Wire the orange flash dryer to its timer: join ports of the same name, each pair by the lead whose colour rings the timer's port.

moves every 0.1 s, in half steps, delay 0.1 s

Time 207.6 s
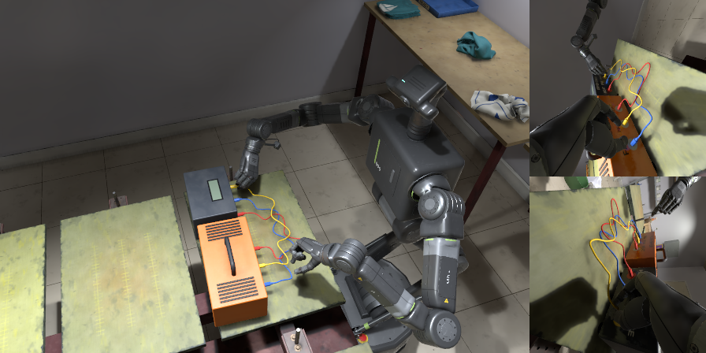C547 R482808525442580484527500404000t516538624i516556624m507544572r490540564l479539558e553789607 L529789429442580485526500403011t515471624i515435625m507456574r490460566l479461559e620785379

Rt500503499i500499500m500500497r500500497l501501498
Rm500500497l500500498
Ri500498499m500500497r500501497l500500498
Rl500501498
Rl500501499
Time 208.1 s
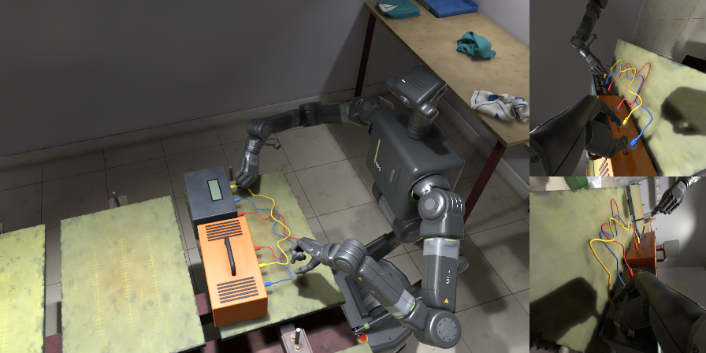C547 R482808525442580484527500404000t516538624i516556624m507544568r490541560l479539554e553789607 L529789429442580485526500403011t515471624i515435625m507456574r490460566l479461559e620785379

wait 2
R496498502t500504499
R490496502m500500499
R486496502i500497499
R480498500t499505499i500495499m500500498r500501499l500500499
R478498499t499506498i501494498r500501498l500501499
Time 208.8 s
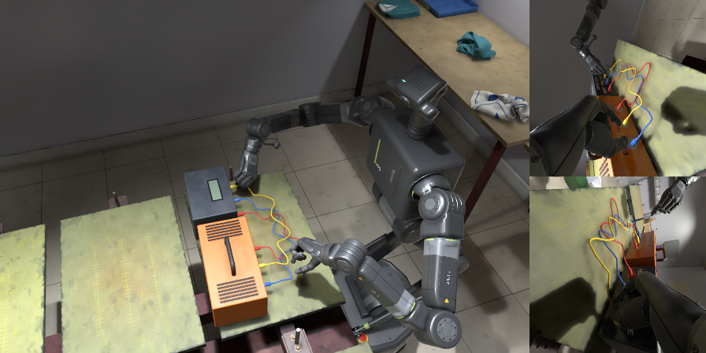C547 R481808526442580484527500404000t517538624i516556624m507544567r490541559l479540554e553789606 L530789429442580485525500403011t515471624i515435625m507456574r490460566l479461559e620785379

R476498500t498507498i501493498m500501498l500501498
R472498502t497509497i501492497m500501498r500501498
R471498500t497510497i501490497m500501498
R472498502t497510496r499501498
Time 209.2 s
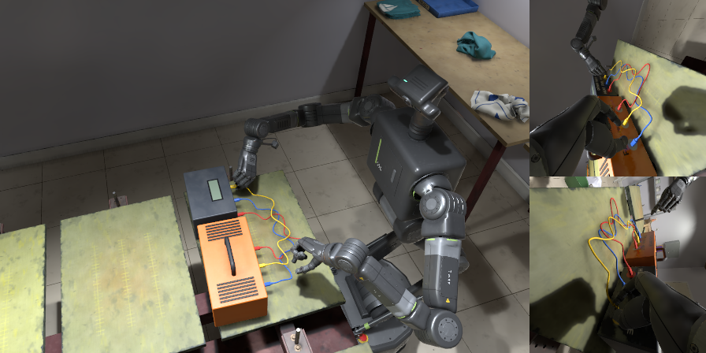C547 R480808525443581484527500404000t519539624i517556624m507545564r490543557l478541552e551789605 L530789429442580484525500403011t515471624i515435625m507456574r490460566l479461559e620785379

R477498502m500500499l500500499
R481498502t497511496i501490496
hold
hold
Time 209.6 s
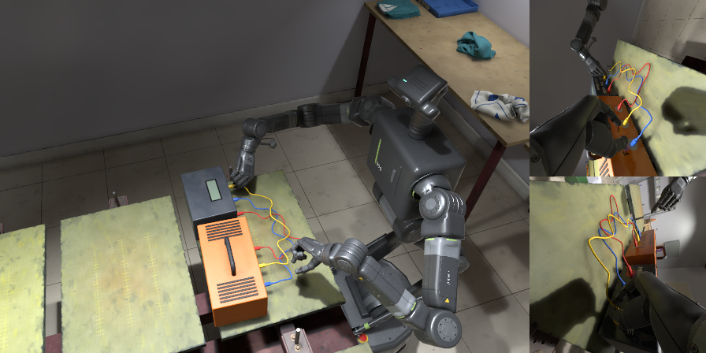C547 R478808526443580484527500404000t518538624i517555625m507545563r490543556l478542551e551789604 L530789429442580485525500403011t515471624i515435625m507456574r490460566l479461559e620785379

hold
R489498500499502503500
hold
hold
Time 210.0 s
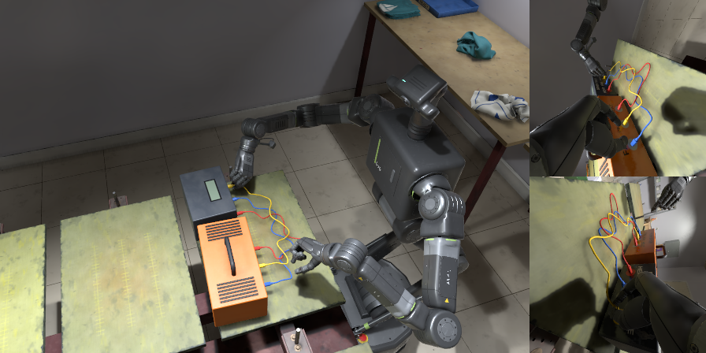C547 R478808526442580484527500404000t518538624i516555624m507545563r489543556l478541551e551789604 L530789429442580484526500403011t515471624i515435625m507456574r490460566l479461559e620785379

R496498500
R497496499
R500498500i501492497
R503498501
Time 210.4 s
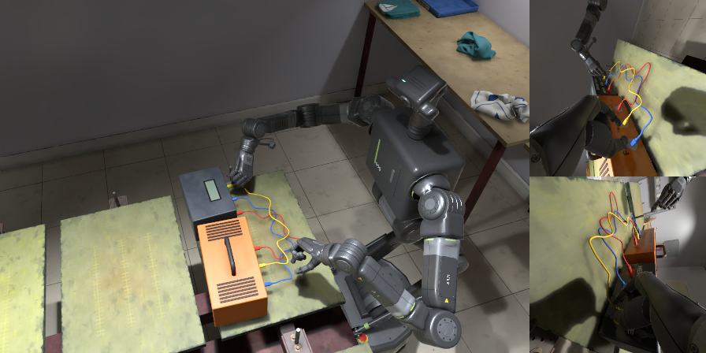C547 R477808526442580484527500404000t517538624i516555624m507545563r489543556l478541551e551789605 L529789429442580484526500403011t515471624i515435625m507456574r490460566l479461559e620785379

Rt499511496
Rt500510497
hold
hold
Rt500508497i501494498r500500501l500500501 L502486499501500497500t500504500i500496500
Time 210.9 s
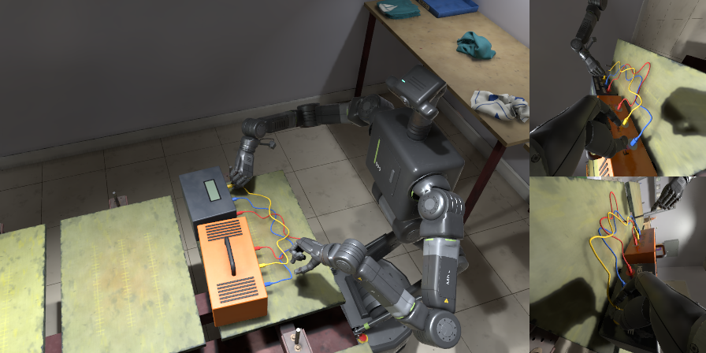C547 R477808526442580484526500404000t516538624i516555624m507545563r489543556l478541551e551789605 L529789429442580485526500403011t515471624i515435625m507456574r490460566l479461559e620785379

R502496499t499501499i500500499m500500503r500499502l501499503 L502470499502500495500
R503490501t499494500i499507501m500497507r500498505l501498507 L500448500503500492500
R505480502t499491501i499509501m499499506r500498509l501498505 L498438501502500490500
R509468505500496500500t499491501i499509501 L500442500502500490500
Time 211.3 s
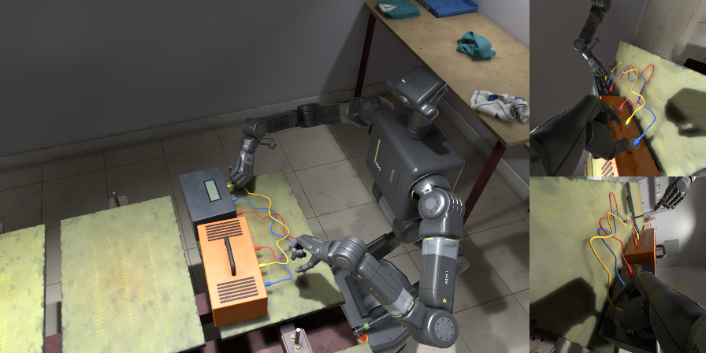C547 R478807526442580484526500404000t516536624i516557624m507544566r490542558l478540554e551789605 L530784429444582486525500403016t515475624i515432625m507456574r490460566l479461559e616782378

R513464505500492500500t499495500i499505500m500500502l500500502 L501458502501500493500
R514472507500490500500i500501500m500500502 L503478501
R511482506500490500500m500500502
R509492505m500500502l501500501
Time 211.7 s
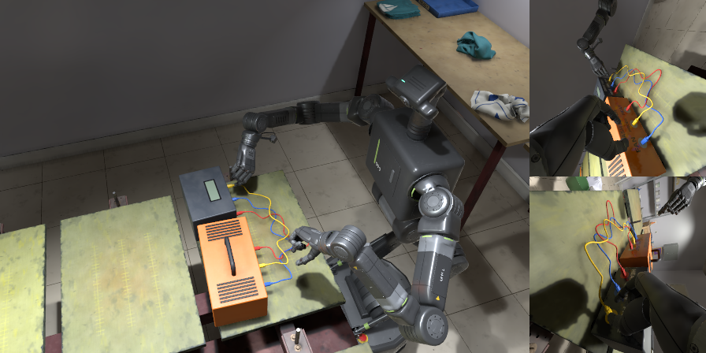C547 R480801527442580482531500405011t515529624i515565625m506543571r490541565l478539558e551787606 L529776429449585486525500403017t515475624i515431625m507456574r490460566l479461559e609778378

Rm500500502l501500501
Rm500500502
R500498500m500500502
Rl500500501
hold
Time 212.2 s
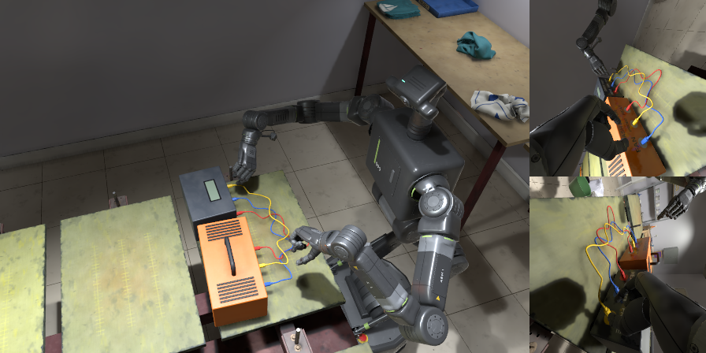C547 R480801527443580480533500406011t515529624i516565625m506543574r490541566l478539560e551786607 L530775429449585486525500403017t515475624i515431625m507456574r490460566l479461559e609778378

hold
L499500498
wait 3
R502498499
hold
R505498496 B501499499
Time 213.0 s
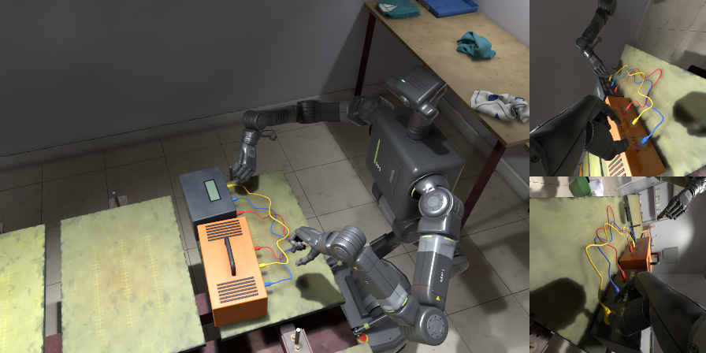C547 R481801527443580480533500406011t515529624i516565625m506543574r490541566l478539560e551786607 L529776428449585486526500403017t515475624i515431625m507456574r490460566l479461559e609778378

R505498491 B501497499
R504498489500498500500 B501496498
R503498488 B501495497
R506498484 B502494497
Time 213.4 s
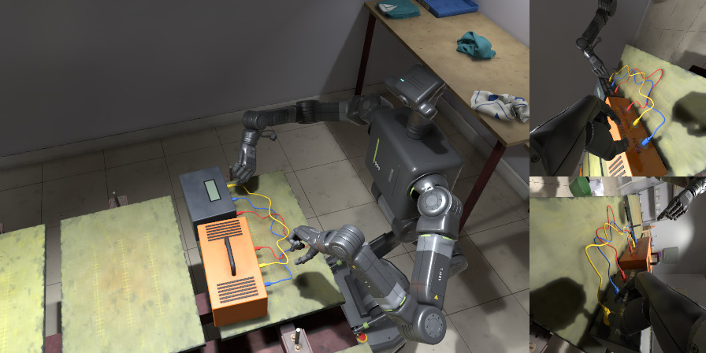C547 R480801527443580480533500406011t515529624i516565625m506543574r490541566l478539560e550787607 L528776430448585487525500403017t515475624i515431625m507456574r490460566l479461559e608778379

R509500481500498500500 B502493497
R509498476 B502492496
R510498474500498500500 B502491495
R509498472 B502490495
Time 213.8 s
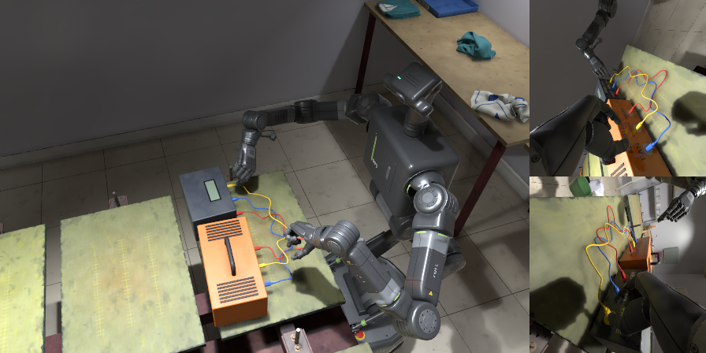C547 R480801527443580480533500406011t515529624i516565625m506543574r490541566l478539560e548787609 L526776434448585487524500403017t515475624i515431625m507456574r490460566l479461559e605778382

R511498471500498500500 B502490495
R512498468500496500500 B503489494
R514498463 B503488494
R512498464500498500500 B503487493
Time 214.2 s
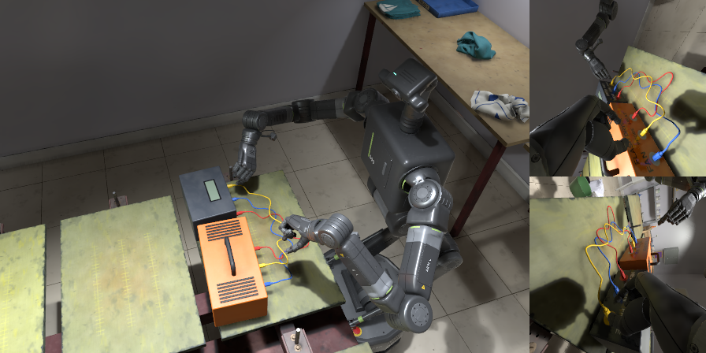C547 R480801527443580480533500406011t515529624i516565625m506543574r490541566l478539560e545789611 L522776440448585488522500402017t515475624i515431625m507456574r490460566l479461559e600778387

R513498461500498500500 B503486493
R515498460498496501500 B503486493
R516498458 B504486493
R517498455500496500500 B504485492
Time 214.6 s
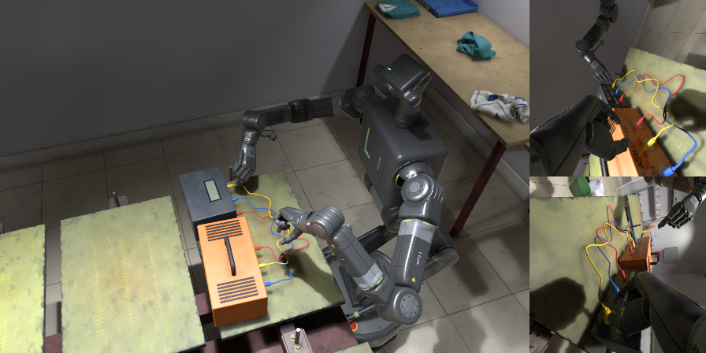C547 R481801527443580480533500406011t515529624i516565625m506543574r490541566l478539560e543790613 L518776447448585489520500402017t515475624i515431625m507456574r490460566l479461559e596778392

R514498454500496500500 B504484492
R516498453500496500500 B504484492
R516498453500496500500 B504484492
R518498452 B504484491
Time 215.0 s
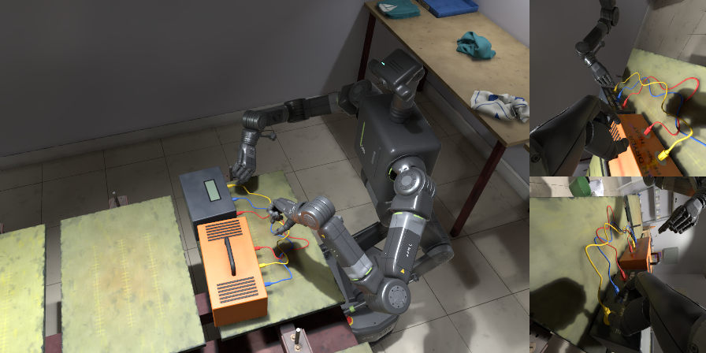C547 R480801527443580480533500406011t515529624i516565625m506543574r490541566l478539560e539791615 L513776456448585490518500402017t515475624i515431625m507456574r490460566l479461559e590778399

R518498452500496500500 B504484491
R517498451 B504483491
R517498451498496501500 B504483492
R516498453498496501500 B504483492
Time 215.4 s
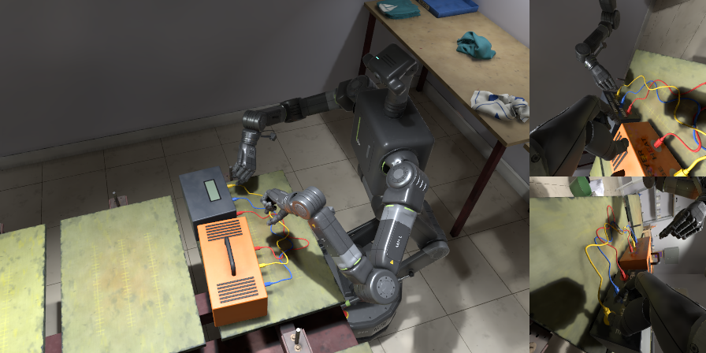C547 R480801527443580481533501406011t515529624i516565625m506543574r490541566l478539560e535792617 L508776465447585492515500401017t515475624i515431625m507456574r490460566l479461559e584778406

R517498455500496500500 B504484492
R516498453500496500500 B503484491
R518498452500496500500e491508460 B503484491
R517496455 B504485492
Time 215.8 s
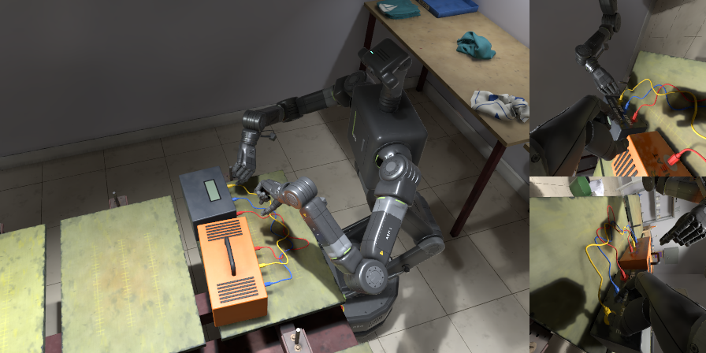C547 R480801527443580480533500406011t515529624i516565625m506543574r490541566l478539560e532793618 L504776475447585493513500401017t515475624i515431625m507456574r490460566l479461559e578778414

R518496457500496500500 B504485493
R514498458 B503486493
R515498460500496500500 B503486493
R514496463 B504487493
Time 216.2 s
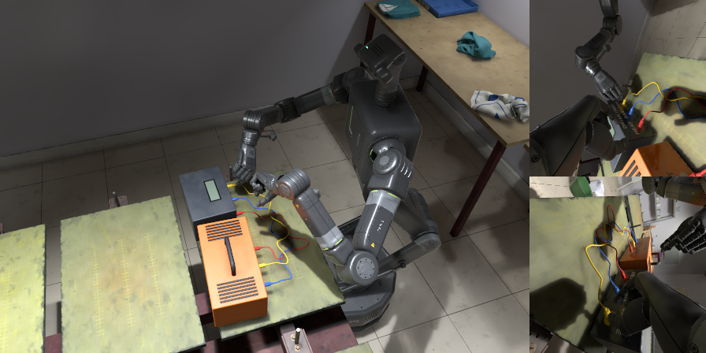C547 R480801527443580481533500406011t515529624i516565625m506543574r490541566l478539560e530794619 L500776484447585494510500401017t515475624i515431625m507456574r490460566l479461559e572778421

R515498465498496501500 B503487493
R511500466 B503488494
R514498467 B503489494
R513496470500498500500 B503490495
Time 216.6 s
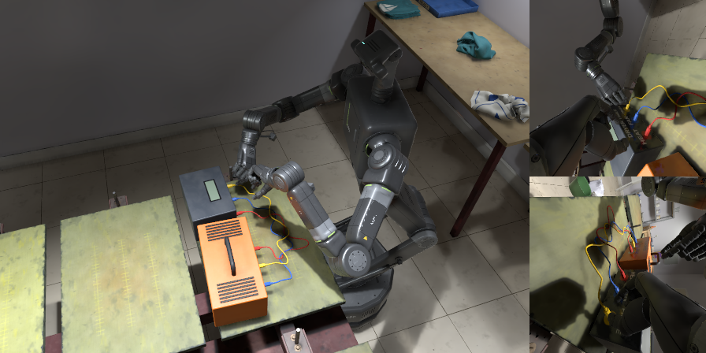C547 R480801527443580480533500406011t515529624i516565625m506543574r490541566l478539560e528794620 L497776491447585495508500400017t515475624i515431625m507456574r490460566l479461559e568778427

R510498474 B502491495
R510498478501498502500 B502491496
R511496480 B502492496
R510496482500498500500 B501493497
